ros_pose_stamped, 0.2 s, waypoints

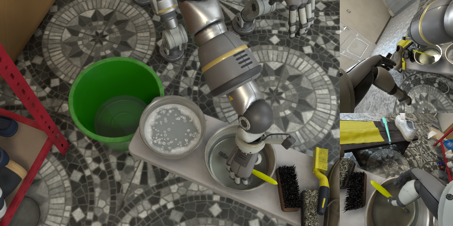R 777 -207 96, 2 39 -92, 49 -81 -33, 32, tips 13 17 104, 18 62 105, 3 62 105, -10 62 102, -23 64 92. L 542 -51 335, 0 0 -100, -100 0 0, 81, tips 13 10 103, 18 -89 104, 3 -89 105, -11 -90 102, -24 -88 86. Camera 971 -497 1052, -40 16 -90, 40 92 -1
right_pose: {position: {x: 0.7767, y: -0.2069, z: 0.0959}, orientation: {x: -0.948, y: -0.246, z: -0.063, w: 0.191}}
right_gripper: {position: 0.0320}
right_thumb: {thumb_x: 0.0125, thumb_y: 0.0170, thumb_z: 0.1045}
right_index: {index_x: 0.0176, index_y: 0.0616, index_z: 0.1055}
right_middle: {middle_x: 0.0034, middle_y: 0.0615, middle_z: 0.1052}
right_ring: {ring_x: -0.0104, ring_y: 0.0619, ring_z: 0.1023}
right_little: {little_x: -0.0229, little_y: 0.0641, little_z: 0.0920}
left_pose: {position: {x: 0.5415, y: -0.0512, z: 0.3346}, orientation: {x: -0.707, y: 0.707, z: 0.000, w: 0.000}}
left_gripper: {position: 0.0806}
left_thumb: {thumb_x: 0.0126, thumb_y: 0.0103, thumb_z: 0.1033}
left_index: {index_x: 0.0177, index_y: -0.0890, index_z: 0.1043}
left_middle: {middle_x: 0.0034, middle_y: -0.0895, middle_z: 0.1053}
left_ring: {ring_x: -0.0106, ring_y: -0.0901, ring_z: 0.1021}
left_little: {little_x: -0.0237, little_y: -0.0879, little_z: 0.0858}

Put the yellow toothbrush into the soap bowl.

right_pose: {position: {x: 0.7760, y: -0.1998, z: 0.0789}, orientation: {x: -0.948, y: -0.246, z: -0.062, w: 0.190}}
right_gripper: {position: 0.0322}
right_thumb: {thumb_x: 0.0129, thumb_y: 0.0163, thumb_z: 0.1044}
right_index: {index_x: 0.0176, index_y: 0.0612, index_z: 0.1056}
right_middle: {middle_x: 0.0034, middle_y: 0.0621, middle_z: 0.1053}
right_ring: {ring_x: -0.0105, ring_y: 0.0618, ring_z: 0.1023}
right_little: {little_x: -0.0229, little_y: 0.0639, little_z: 0.0920}
left_pose: {position: {x: 0.5416, y: -0.0512, z: 0.3346}, orientation: {x: -0.707, y: 0.707, z: 0.000, w: 0.000}}
